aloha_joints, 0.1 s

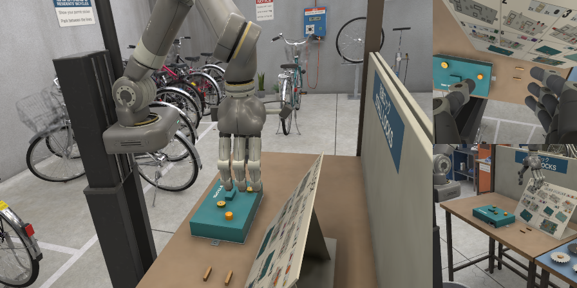R joints 6 34 -53 98 9 77 6, 444 -378 271, -1 4 -100, -11 -99 -4, 95, tips 0 -66 176, 30 52 178, 0 52 178, -30 51 178. Torso joints 852. Base. Camera 490 -1008 599, -15 91 -38, 99 12 -10
[0.108, 0.592, -0.918, 1.712, 0.149, 1.348, 0.104, 0.62, 0.000, -0.066, 0.176, 0.030, 0.052, 0.178, 0.000, 0.052, 0.178, -0.030, 0.051, 0.178, 0.852, 0.000, 0.000, 0.000]

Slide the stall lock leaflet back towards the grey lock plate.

[0.294, 0.653, -0.758, 1.487, 0.037, 1.478, -0.303, 0.49, 0.000, -0.055, 0.176, 0.030, 0.040, 0.178, 0.000, 0.040, 0.178, -0.030, 0.039, 0.178, 0.852, 0.000, 0.000, 0.000]
